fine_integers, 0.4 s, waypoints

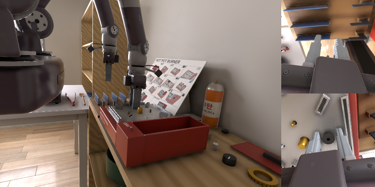R 404 83 76, 0 0 -100, 8 100 0, 34. L 349 301 151, -1 0 -100, -26 -97 0, 30. Base. Camera 158 -492 262, 41 88 -22, 91 -41 7
40399,8336,7592,-1321,-31350,-38,3391,34854,30136,15064,-31134,4043,143,2966,0,0,0

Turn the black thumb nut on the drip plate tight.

40389,8349,7594,1672,-31330,-94,2149,34852,30131,15064,-31121,4041,134,2966,6,-4,-1
